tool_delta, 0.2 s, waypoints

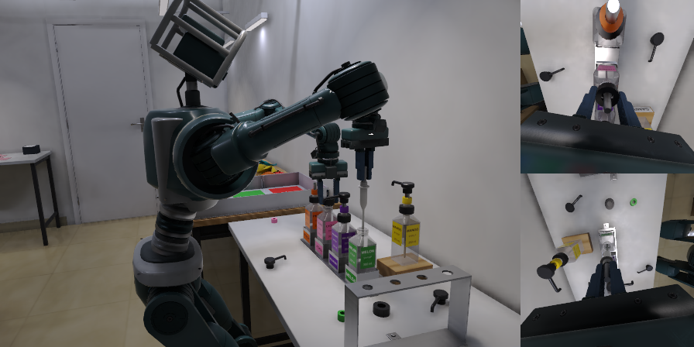R 257 218 952, 0 100 0, -93 0 -36, 11. L 202 340 1157, 1 100 0, 100 -1 9, 36. Base. Camera 524, -1 21 98, 100 4 0

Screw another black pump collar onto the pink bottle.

R500500537500500500489 L500500505500500500464 B500500500
